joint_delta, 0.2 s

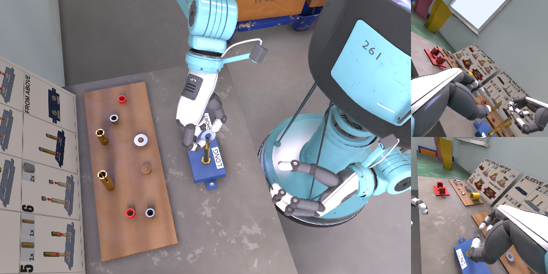R joints 57 46 -40 124 54 -79 58, 505 -137 126, -5 37 -93, 99 13 0, 13, tips 17 26 106, 17 65 108, 6 44 67. L joints 1 14 -32 128 -15 -24 109, 459 9 123, 43 -90 0, -90 -43 0, 31, tips 15 -23 124, 21 -70 125, 4 -70 125. Torso joints 227. Base. Camera 722 67 720, -32 -32 -89, -74 68 3

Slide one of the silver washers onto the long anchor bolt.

R507496490507481487501498t500502500i500497499m500500500 L500500500500500500500501t500499500i500500500m500500500 B500500500
